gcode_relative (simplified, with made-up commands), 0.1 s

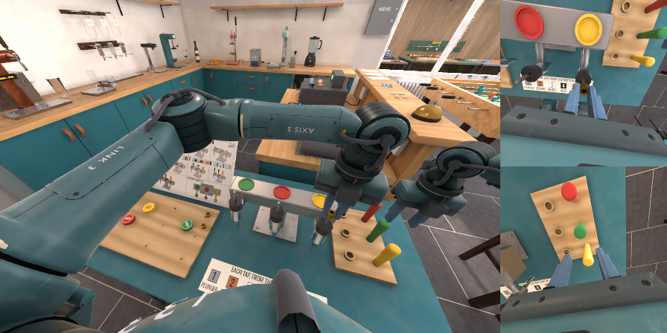R 441 -340 186, 0 0 -100, -10 -100 0, 46. L 370 -125 266, -1 0 -100, -23 -97 0, 16. Base. Head 11 40. Camera 113 16 590, 75 15 -64, 19 -98 0

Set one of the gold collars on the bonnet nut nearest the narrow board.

T2 G91 G1 X-0.2 Y0.0 Z-0.5 A0.0 B0.0 C0.0 S0.0
